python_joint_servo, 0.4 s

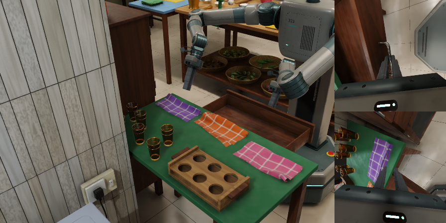R joints 71 70 -81 123 -124 60 -45, 615 -348 810, 55 15 -82, -79 -21 -57, 26. L joints 72 -3 -123 138 39 -106 58, 318 -14 665, 44 -1 -90, -90 -2 -44, 10. Torso joints 590. Base. Camera 1695 837 1648, -53 -67 -52, -76 65 -7
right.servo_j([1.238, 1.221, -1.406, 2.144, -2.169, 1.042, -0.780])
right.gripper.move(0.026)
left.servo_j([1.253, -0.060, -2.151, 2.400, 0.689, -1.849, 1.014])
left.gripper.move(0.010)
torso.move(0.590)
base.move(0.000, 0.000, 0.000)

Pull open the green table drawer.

right.servo_j([1.238, 1.222, -1.405, 2.148, -2.171, 1.043, -0.778])
left.servo_j([1.228, -0.077, -2.157, 2.427, 0.689, -1.887, 1.049])
left.gripper.move(0.000)
